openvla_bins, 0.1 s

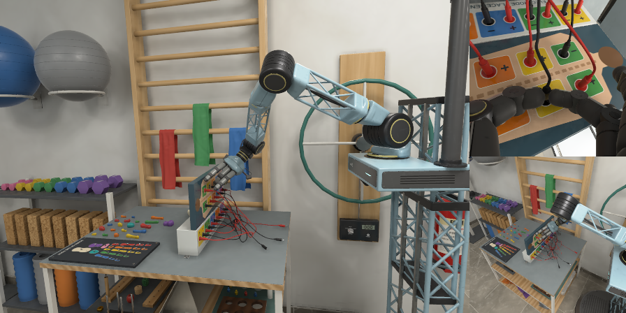R -91 140 1397, -67 73 -15, -9 -28 -96, 4, tips 0 -16 159, 30 94 176, 0 11 161, -30 94 176. Camera 1394, -4 -99 -15

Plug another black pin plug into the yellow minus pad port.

128 127 128 128 128 128 0 128 128 128 128 128 128 128 128 128 128 128 128
